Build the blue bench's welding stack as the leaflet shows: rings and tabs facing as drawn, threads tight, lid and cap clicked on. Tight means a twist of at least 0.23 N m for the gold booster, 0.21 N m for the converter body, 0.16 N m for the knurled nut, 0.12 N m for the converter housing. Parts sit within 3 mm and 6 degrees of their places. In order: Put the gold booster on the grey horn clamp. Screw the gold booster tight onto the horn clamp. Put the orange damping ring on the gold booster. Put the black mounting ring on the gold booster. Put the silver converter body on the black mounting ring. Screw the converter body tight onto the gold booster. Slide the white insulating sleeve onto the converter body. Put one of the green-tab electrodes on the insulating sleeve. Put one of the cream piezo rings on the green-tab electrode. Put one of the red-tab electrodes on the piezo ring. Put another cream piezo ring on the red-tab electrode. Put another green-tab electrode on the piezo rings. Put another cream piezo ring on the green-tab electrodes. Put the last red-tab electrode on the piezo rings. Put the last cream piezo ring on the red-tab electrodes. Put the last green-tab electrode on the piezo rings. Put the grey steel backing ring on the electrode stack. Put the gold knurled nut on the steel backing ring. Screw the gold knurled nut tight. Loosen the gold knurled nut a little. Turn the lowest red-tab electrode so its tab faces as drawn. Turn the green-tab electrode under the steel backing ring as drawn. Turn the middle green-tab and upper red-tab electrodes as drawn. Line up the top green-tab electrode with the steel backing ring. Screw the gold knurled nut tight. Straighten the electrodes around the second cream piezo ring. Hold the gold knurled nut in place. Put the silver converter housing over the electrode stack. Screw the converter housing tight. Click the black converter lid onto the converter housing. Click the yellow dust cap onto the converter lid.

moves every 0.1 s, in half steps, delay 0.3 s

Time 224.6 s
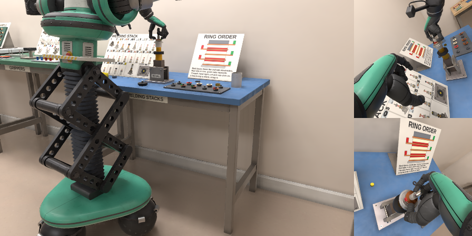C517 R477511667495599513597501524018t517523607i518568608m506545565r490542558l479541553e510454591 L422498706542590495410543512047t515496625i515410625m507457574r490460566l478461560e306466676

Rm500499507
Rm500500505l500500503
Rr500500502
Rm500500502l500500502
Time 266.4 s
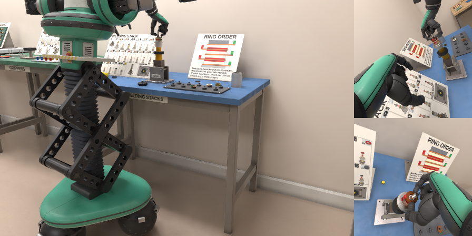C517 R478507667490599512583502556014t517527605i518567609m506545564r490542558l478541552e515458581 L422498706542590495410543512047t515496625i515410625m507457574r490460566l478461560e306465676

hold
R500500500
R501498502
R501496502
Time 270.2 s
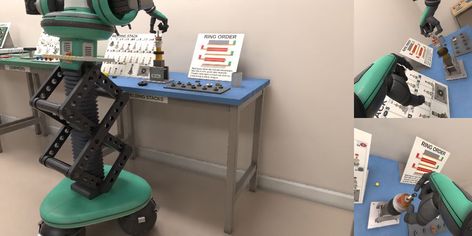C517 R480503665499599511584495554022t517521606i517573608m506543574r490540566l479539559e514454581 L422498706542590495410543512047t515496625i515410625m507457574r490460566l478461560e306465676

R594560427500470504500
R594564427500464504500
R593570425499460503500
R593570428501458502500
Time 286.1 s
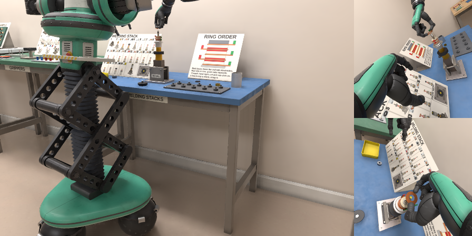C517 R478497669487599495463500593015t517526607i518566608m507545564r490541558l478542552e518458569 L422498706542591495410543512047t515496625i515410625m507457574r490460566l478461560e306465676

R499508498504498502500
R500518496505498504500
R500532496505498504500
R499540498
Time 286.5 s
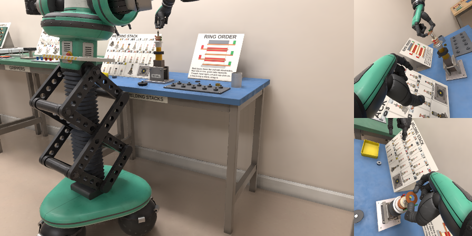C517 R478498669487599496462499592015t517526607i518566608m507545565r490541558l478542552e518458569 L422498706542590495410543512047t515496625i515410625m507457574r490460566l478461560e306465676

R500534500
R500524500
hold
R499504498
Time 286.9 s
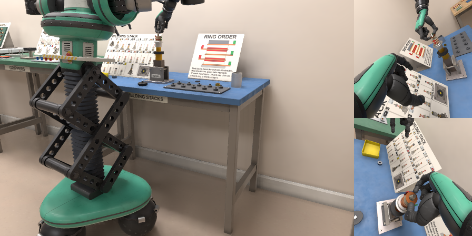C517 R478505668486599498461496592015t517526607i518566608m507545565r490541558l478542552e519462567 L422498706542591495410543512047t515496625i515410625m507457574r490460566l478461560e306465676

hold
hold
Rt500501499i500497499
Rt500501500i500499500
Rt500499500i500501500
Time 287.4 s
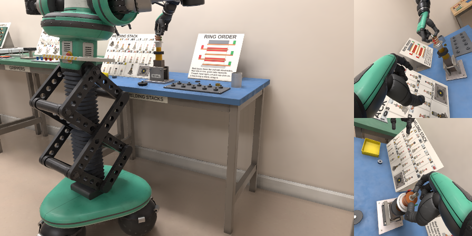C517 R478507668486599498461496592015t517526607i518566608m507545565r490541558l478542552e519463567 L422498706542590495410543512047t515496625i515410625m507457574r490460566l478461560e306465676

Rt500498500i500502500
Rt500497500i500503500
Rt499496500i499505500m500499503r500500502l500499502
Rt499498499i499504499m500499505r500500504
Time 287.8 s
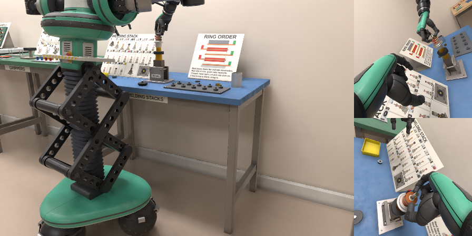C517 R478507668486599498461496592016t517525607i517567609m507545564r490541558l478542552e519463567 L422498706542590495410543512047t515496625i515410625m507457574r490460566l478461560e306465676

Rm500499507r500499503l501498503
Rm500500506r500500502l500499502
Rr500500502
Rm500500502r500500502l500500502
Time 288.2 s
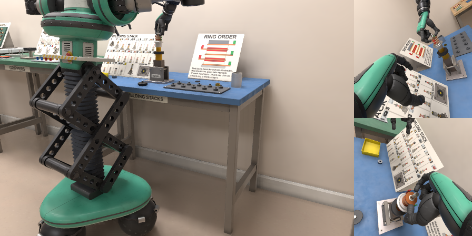C517 R478507668486599498461496592021t516522606i517572608m507543570r490541561l478540554e519463567 L422498706542590495410543512047t515496625i515410625m507457574r490460566l478461560e306465676

Rr500500502
Rr500500502
Rr500500502l500500502
Rr500500502
R500490500
R500474500r500499501l501500501
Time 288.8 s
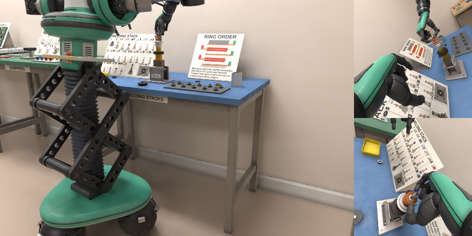C517 R478507668486599498461496592021t516522606i517572608m507543574r490541565l478539558e519463567 L422498706542590495410543512047t515496625i515410625m507457574r490460566l478461560e306465676

R516454491502500499500
R543438478504500500500
R569440456512502500500e504494431
R590462432520502502500e502510391
R593492409525502504500e492526366
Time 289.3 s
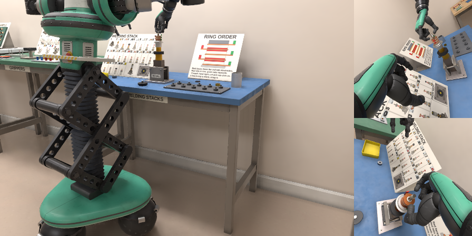C517 R480500667486599499461496592021t516522606i517572608m507543574r490540566l479539559e519461564 L422498706542590495410543512047t515496625i515410625m507457574r490460566l478461560e306465676

R586516397530502504500
R571534390532502503500
R554550386529502502500
R538558390526502501500
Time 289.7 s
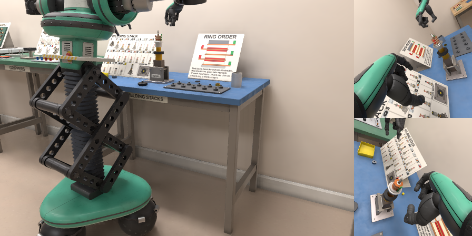C517 R497494653485598514463482591021t516522606i517572608m507543574r490540566l479539559e517465539 L422498706542590495410543512047t515496625i515410625m507457574r490460566l478461560e306465676

R524564398522502501500
R513560419515502503500
R507548448508500502500e465504460
R502530476e485508481
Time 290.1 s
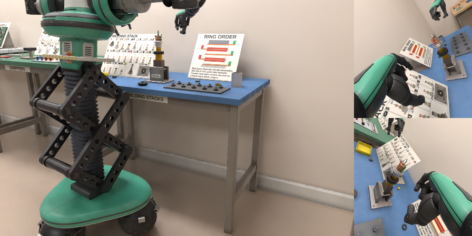C517 R507504631485593534465463586021t516522606i517572608m507543574r490540566l479539559e504468512 L422498706542590495410543512047t515496625i515410625m507457574r490460566l478461560e306465676

R500512493500500500500
hold
hold
hold
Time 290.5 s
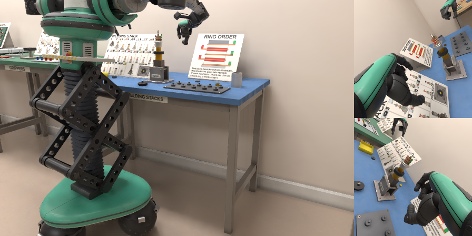C517 R508513621484590539465457584021t516522606i517572608m507543574r490540566l479539559e499469506 L422498706542590495410543512047t515496625i515410625m507457574r490460566l478461560e306465676

Lt500502500i501497501m499500505
Lt500507500i504492501m499498521
Lt500512499i506491500m498477542
Lt500513498i507488498m500445543
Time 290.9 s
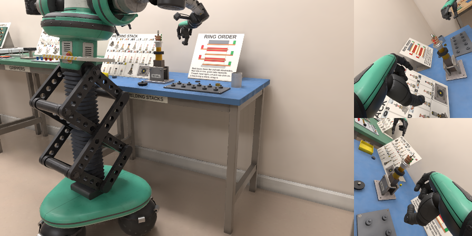C517 R508513621484591539466458584021t516522606i517572608m507543574r490540566l479539559e499469506 L422498706542590495410543512048t515496625i515410625m506457574r490460566l478461560e306465676

Lm501447526
Lm502463507
Lt500502500m501484500
hold
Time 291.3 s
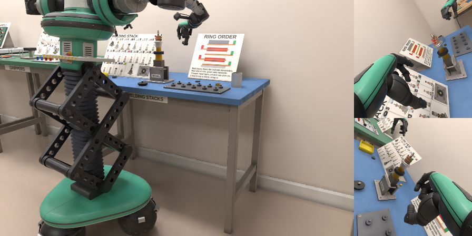C517 R508513621484591539465458584021t516522606i517572608m507543574r490540566l479539559e499469506 L422498706542590495410543512076t515508624i521399625m504433619r490460566l478461560e306465676

hold
hold
L500500500
L498506501499498503500
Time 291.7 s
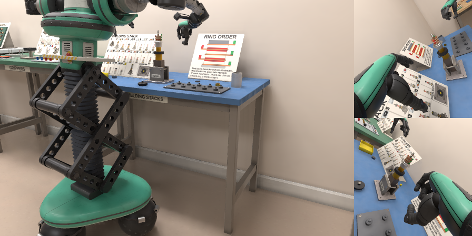C517 R508513621484591539465458584021t516522606i517572608m507543574r490540566l479539559e499469506 L422498706542590495410543512096t515513623i523394624m506394625r490460566l478461560e306465676

L495518503498496508500
L490530503497492511500
L485542506496490514500
L483550507494486517500e497508499
L480560509493482520500e500500500
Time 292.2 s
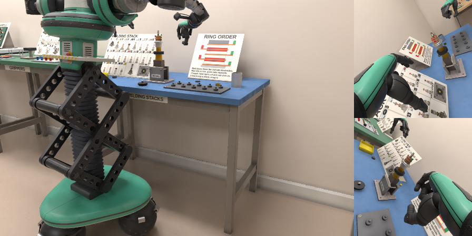C517 R508513621484591539465458584021t516522606i517572608m507543574r490540566l479539559e499469506 L421500706539592495409539510096t515512623i523394624m506394625r490460566l478461560e306465676

L477568509494480522500e499504498
L474572508494478522500
L473576506494476522500
L473576506497474523500e500506500
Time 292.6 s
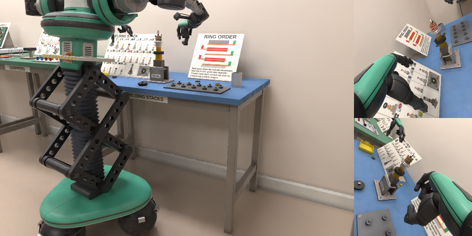C517 R508513621484591539465458584021t516522606i517572608m507543574r490540566l479539559e499468506 L417512708528596494404528498096t515512623i523394624m506394625r490460566l478461560e306467675

L473574506499474522500e500510500
L474572503499474519500e500516500
L475570501500474516500e501512502
L478564499502476515500e500510500
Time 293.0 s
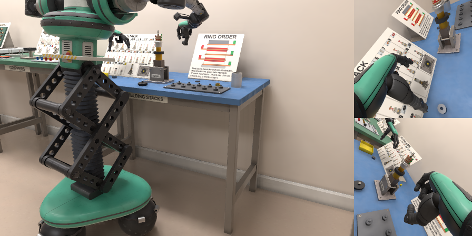C517 R508513621484591539465458584021t516522606i517572608m507543574r490540566l479539559e499468506 L411528710514599494403512480096t515512623i523394624m506394625r490460566l478461560e305469675

L482560497503478512500e501510502
L486554496503480510500
L490546494504482507500e499528494
L492538493505484504500
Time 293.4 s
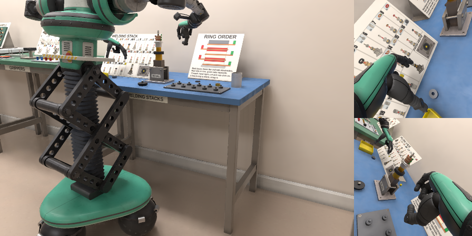C517 R508513621484591539466458584021t516522606i517572608m507543574r490540566l479539559e499470506 L406542710504600495407502463096t515512623i523394624m506394625r490460566l478461560e305472675

L493532492505486501500
L495530491503488501500e502506499
L499524494503492501500e507490508
L500516496504494500500e508478514
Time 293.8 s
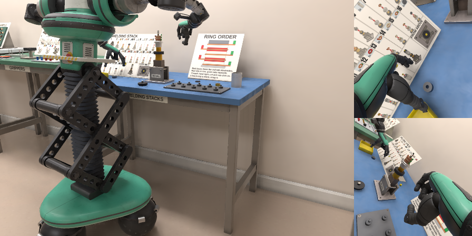C517 R508513621484591539465458584021t516522606i517572608m507543574r490540566l479539559e499470506 L403551709500600498413499452096t515512623i523394624m506394625r490460566l478461560e305477674

L497516495502494499500e506484510
L497510495e503486505
hold
hold
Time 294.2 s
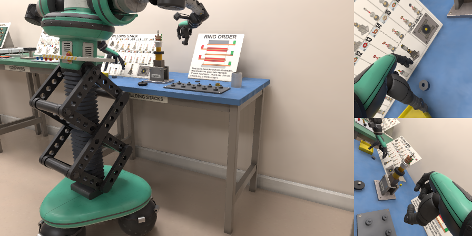C517 R508513621484591539466458584021t516522606i517572608m507543574r490540566l479539559e499469506 L403556708500600499415500447096t515512623i523394624m506394625r490460566l478461560e306476676

hold
hold
Lt500497501i500507501m500502500
Lt500492501i500512501m500508500
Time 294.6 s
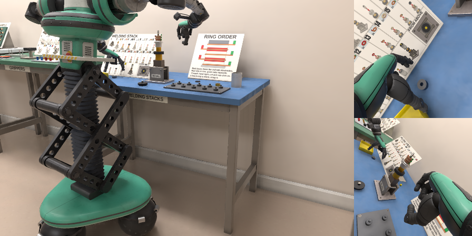C517 R508513621484591539465458584021t516522606i517572608m507543574r490540566l479539559e499469506 L403557707501600500416500445096t515512623i523394624m506394625r490460566l478461560e307474676

Lt500489501i500515501m500512500
Lt500488500i500512500m500512500
Lt500488500i500512500m500512500
Lt500488500i500512500m500512500
Lt500486500i500505500m500512500
